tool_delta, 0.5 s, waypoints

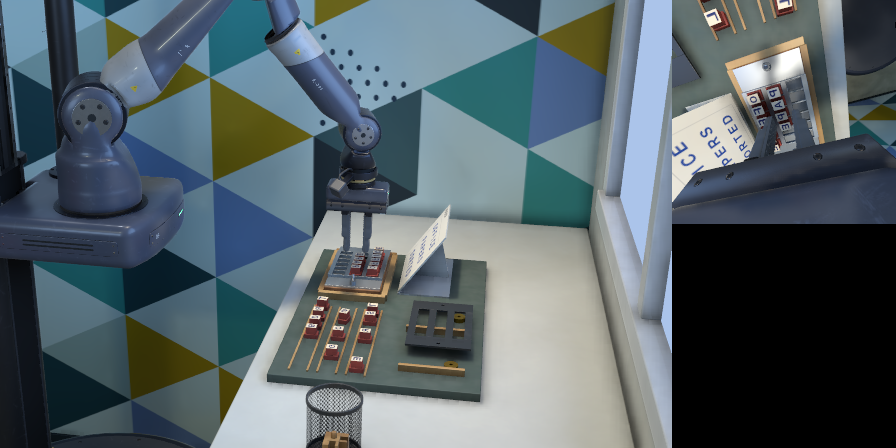R 49 695 1717, 0 100 0, -99 0 16, 25. Base. Camera 785, 1 36 93, 100 -2 0

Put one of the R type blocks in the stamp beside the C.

R657537501500500500500 B500500500
